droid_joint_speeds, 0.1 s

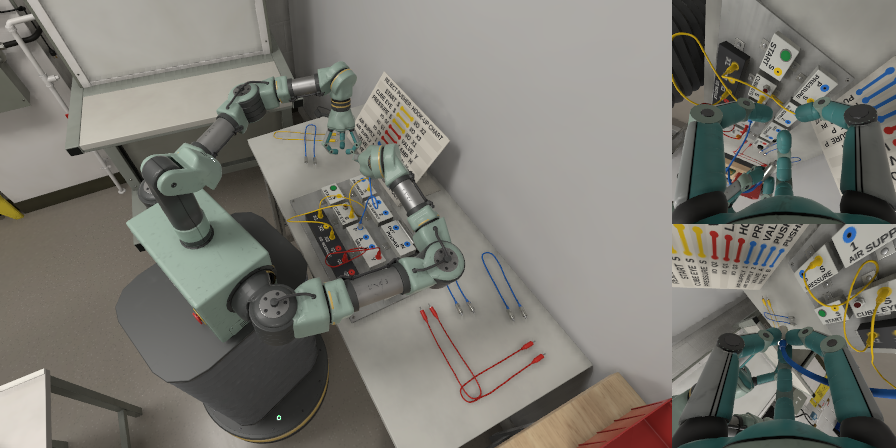R joints 87 31 -74 105 -125 74 56, 573 6 233, 40 57 -72, -91 14 -40, 7, tips 0 -12 145, 8 6 144, -10 7 145. L joints 96 22 -84 63 -116 122 44, 581 121 195, -17 -21 -96, 72 64 -26, 29, tips 0 22 133, 19 -11 133, -20 -11 133. Torso joints 328. Base. Camera -60 -489 1044, 41 40 -82, 71 -71 0

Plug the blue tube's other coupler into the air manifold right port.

[0.21, -0.22, -0.20, -0.52, 0.13, 0.72, 0.52, 0.85, 0.000, 0.000, 0.000, 0.000, 0.000, 0.000, 0.000, 0.000, 0.000, -0.09, 0.18, 0.12, 0.60, -0.16, -0.11, 0.77, 0.80, 0.000, 0.000, 0.000, 0.000, 0.000, 0.000, 0.000, 0.000, 0.000, 0.000, 0.000, 0.000, 0.00]
